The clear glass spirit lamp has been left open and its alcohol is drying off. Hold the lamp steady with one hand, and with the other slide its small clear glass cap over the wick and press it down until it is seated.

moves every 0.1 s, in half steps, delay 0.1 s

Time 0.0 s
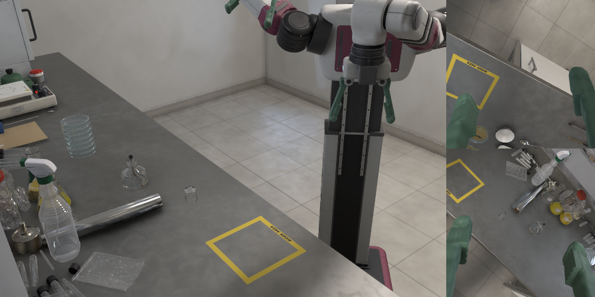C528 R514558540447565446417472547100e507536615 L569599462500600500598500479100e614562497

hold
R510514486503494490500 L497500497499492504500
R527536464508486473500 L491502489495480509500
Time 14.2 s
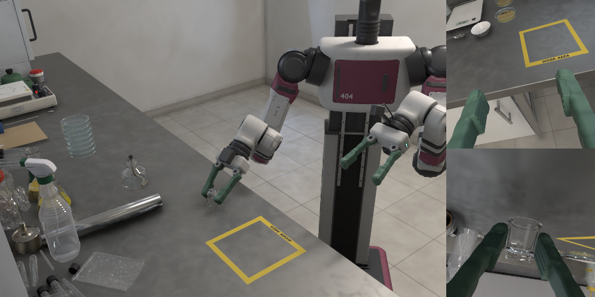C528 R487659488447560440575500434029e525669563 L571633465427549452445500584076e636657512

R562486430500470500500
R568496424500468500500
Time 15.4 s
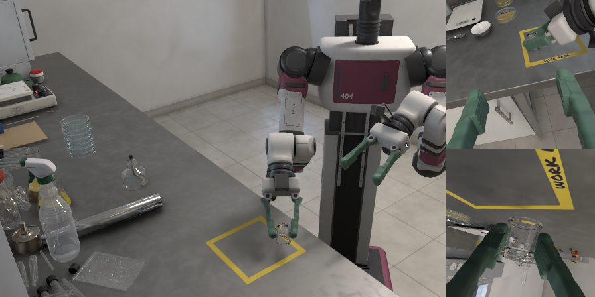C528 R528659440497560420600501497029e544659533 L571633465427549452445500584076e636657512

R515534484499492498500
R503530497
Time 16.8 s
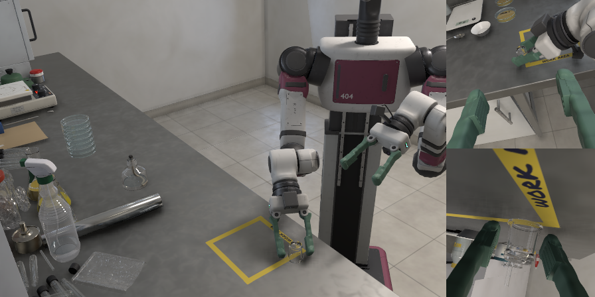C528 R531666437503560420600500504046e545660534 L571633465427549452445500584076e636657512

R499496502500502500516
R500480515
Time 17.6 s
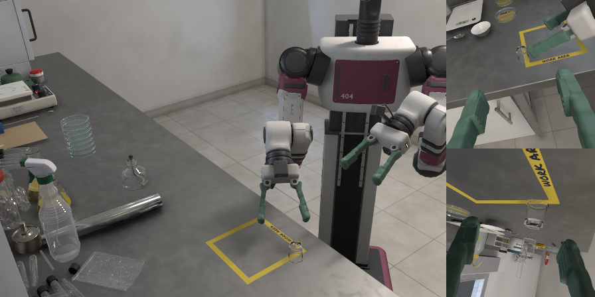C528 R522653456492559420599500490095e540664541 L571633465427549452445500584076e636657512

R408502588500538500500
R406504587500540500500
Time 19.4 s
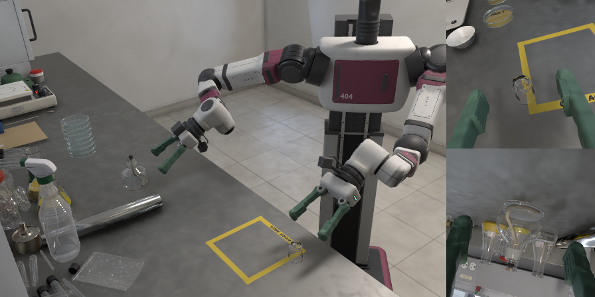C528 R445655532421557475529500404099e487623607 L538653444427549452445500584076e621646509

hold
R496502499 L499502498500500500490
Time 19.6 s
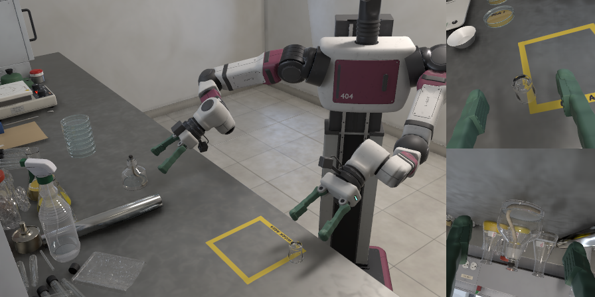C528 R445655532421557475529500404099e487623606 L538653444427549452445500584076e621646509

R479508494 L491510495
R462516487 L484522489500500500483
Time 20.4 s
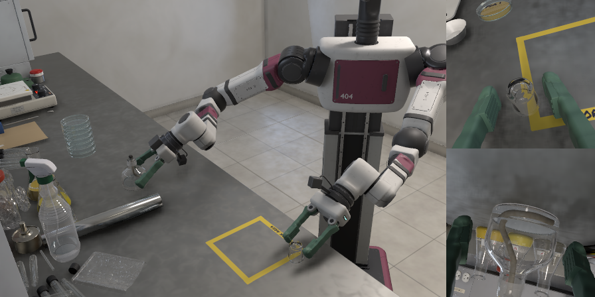C528 R427664525422557476530501405099e490638597 L531664439427549452445500584046e617637504

R487504496 L495510496
hold
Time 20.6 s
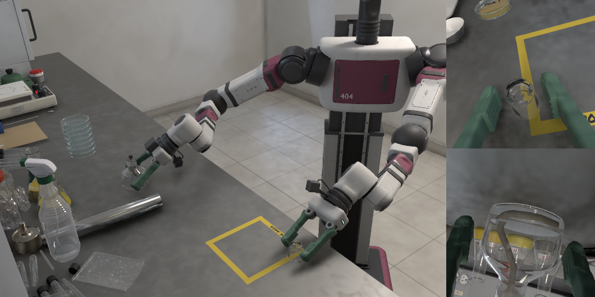C528 R425664525422557476530501405090e490638595 L530665438427549452445500584046e616635504

hold
R502498501498500499471 L502498501500500500460
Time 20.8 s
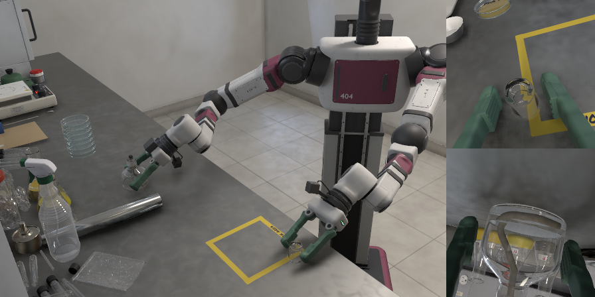C528 R425664525422557476530501405089e490638595 L530665438427549452445500584046e616635504

L500500500500500500460
L500500500500500500460
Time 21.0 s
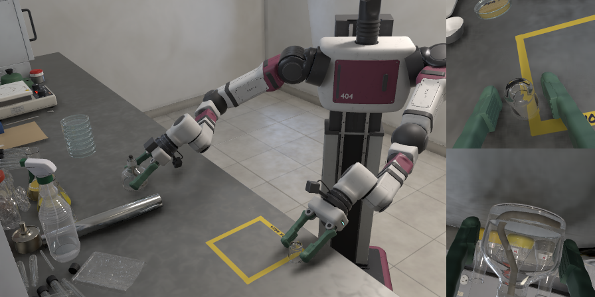C528 R425664525422557475530500405078e490638596 L530665438427549452445500584046e616635504

hold
L500500500500500500460
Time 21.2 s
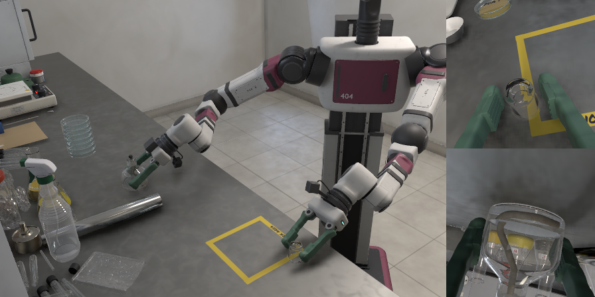C528 R425664525422557475530500405072e490638596 L530665438427549452445500584033e616635504

hold
hold
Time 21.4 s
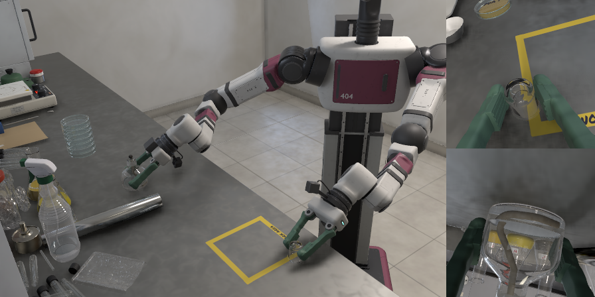C528 R425664525422557475530500405072e490638596 L530665438427549452445500584029e616634504

hold
hold
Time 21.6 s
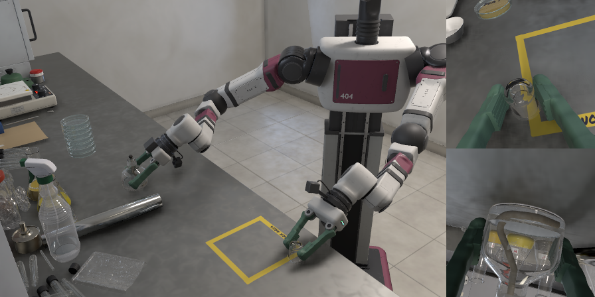C528 R425664525422557475530500405071e490638596 L530665438427549452445500584029e616634504

hold
hold
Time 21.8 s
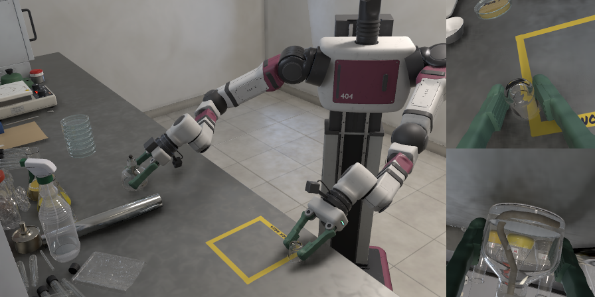C528 R425664525422557475530500405071e490638596 L530665438427549452445500584028e616634504

hold
R500478500 L500478500
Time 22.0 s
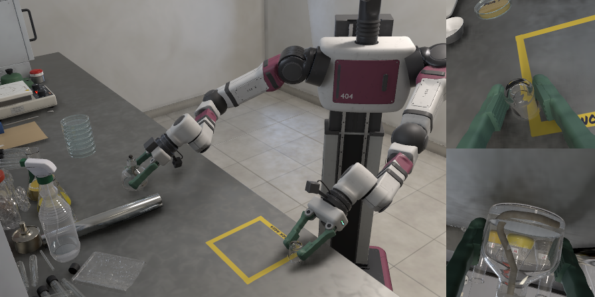C528 R425664525422557475530500405071e490638596 L530665438427549452445500584028e616634504

R501452498 L499454502
R510430493500496500500 L498436506500504500500
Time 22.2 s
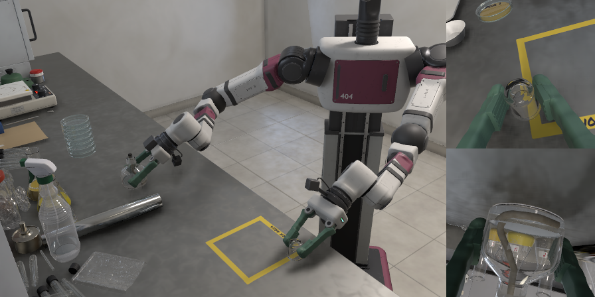C528 R425659525422557475530500405071e488633596 L530660438427549452445500584028e616635504

R526422483500490500500 L497424510499508502500
R551442461502478501500 L492414514500514500500
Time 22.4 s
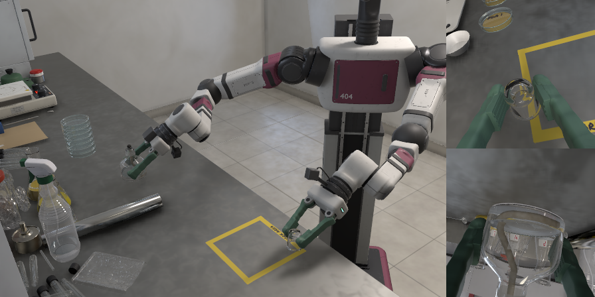C528 R427651523423557472533500406071e485624598 L529652439425549454448500585028e616633503

R571472441502468501500 L487412517500518500500
R580490432500462500500 L484412520500522500500
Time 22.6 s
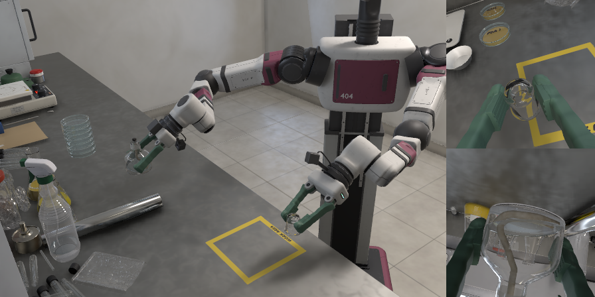C528 R435648517426557464544501410071e484622597 L528642441423549459454500589028e616629501

R583498428498460499500 L482416520500522500500
R585500429498460499500 L486430519500518500500
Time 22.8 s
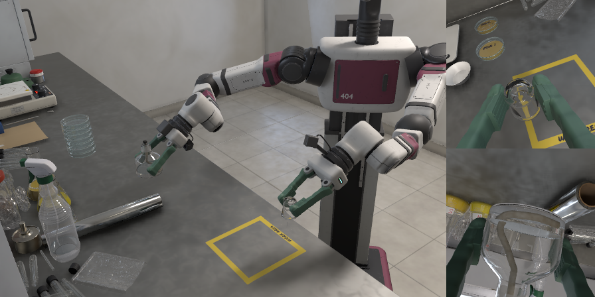C528 R444647509432557453557500418071e485627595 L526633443420549466461500592028e615623498

R585498429500460500500 L491448516500512500500
R587498429500460500500 L496472507499506502500
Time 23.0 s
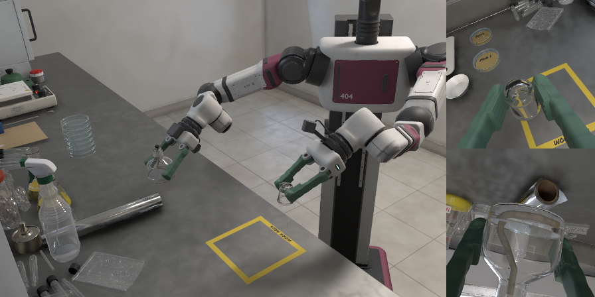C528 R453647501440557444569501427071e487635591 L525627445418549470466500594028e614618497

R587500429498460499500
R587500429498460499500
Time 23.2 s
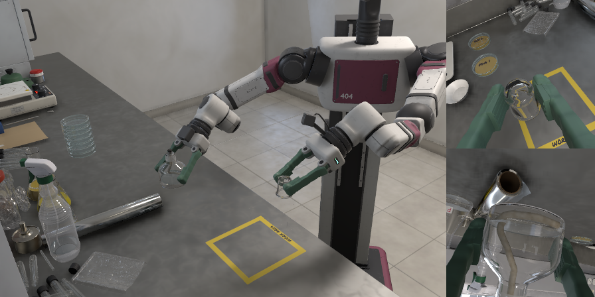C528 R463647493449557435579500438071e490642585 L524626445418548471466500594028e614617497

R587498431500460500500
R586498433500460500500
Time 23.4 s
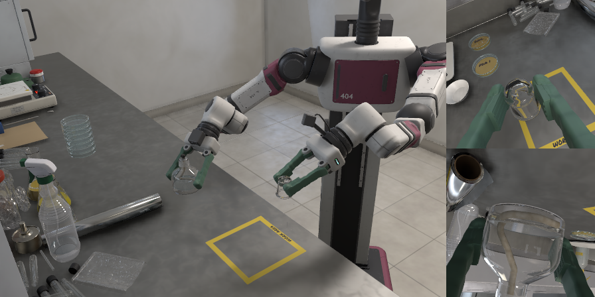C528 R472647486459557428587500451071e494648578 L524626445418548471466500594028e614618497

R588498434501460498500
R588498434500460500500
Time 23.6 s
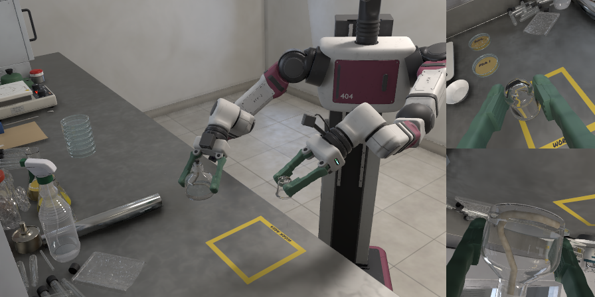C528 R482647478471557423594500465071e499652570 L524626445418548471466500594028e614618497

R586500433500460500500
R586498433498460499500
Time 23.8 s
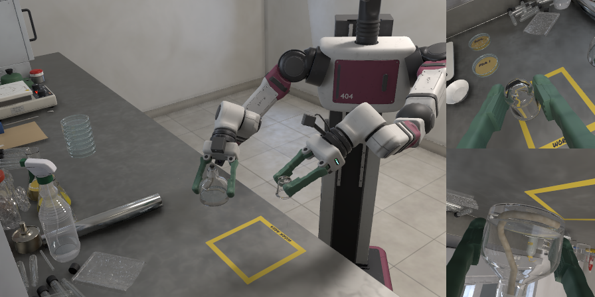C528 R491647471483557420598500479071e504655563 L524626445418548470466500594028e614618497

R587498436500460500500
R587500438500460500500
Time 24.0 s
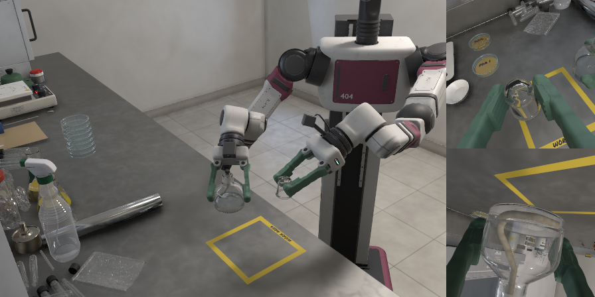C528 R501647463495557418600501494071e509657555 L524626445418548470466500594028e614618497

R587498438501460498500
R585498437501462498500
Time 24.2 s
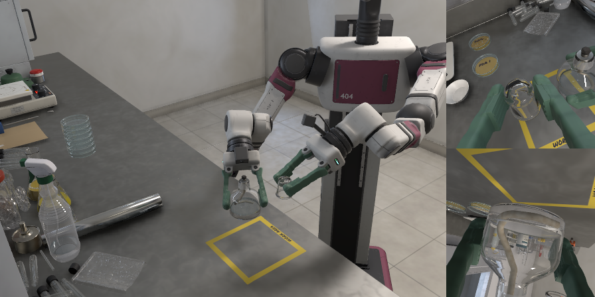C528 R513647454511557419599500513071e514656548 L524626445418548470466500594028e614618497

R582504439500462500500
R574526446500466500500
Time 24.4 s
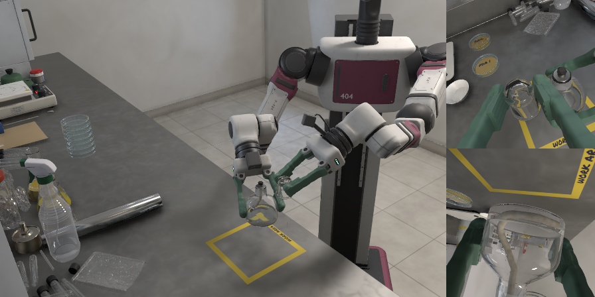C528 R519648449520557421597500524071e518655540 L524626445418548470466500594028e614618497

R558548458498474499500
R531560478498486499500
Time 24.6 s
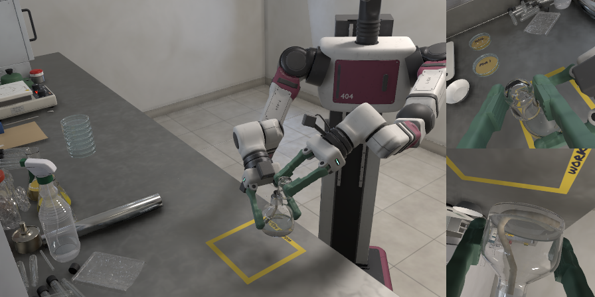C528 R527653444528557423594500535071e523655537 L525626445418548471466500594028e614618497

R508560494500496500500 L499502502
R499550504 L499522502
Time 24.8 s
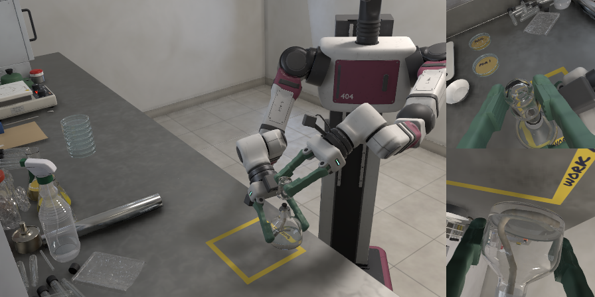C528 R528660443530557424593500537071e526657538 L525626445418548471466500594028e614618497

R499534504 L499544502
R499518502 L502552501
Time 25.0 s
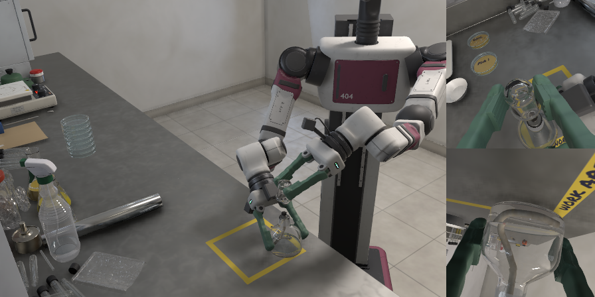C528 R528663443530557423593500537071e527659539 L524631445418548471467500594028e615620498

L502550501
L500542500
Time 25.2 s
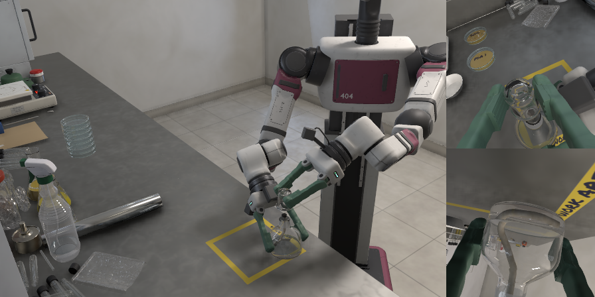C528 R528663443530557423593501537071e527659539 L525637446417548471466500594028e615624499

L498530499
L499518498
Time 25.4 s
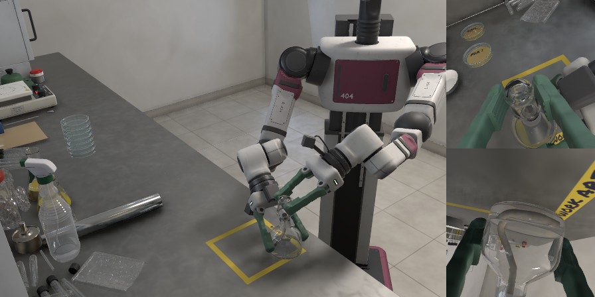C528 R528663443530557423593501537071e527659539 L525640446417548471466500594028e615625500

L501506498
hold
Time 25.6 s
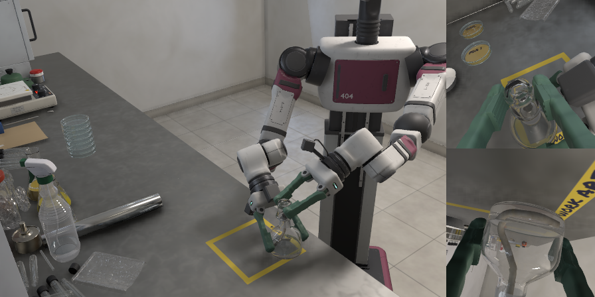C528 R528663443530557423593501537071e527659539 L525641446417548471466500594028e615625500

hold
hold
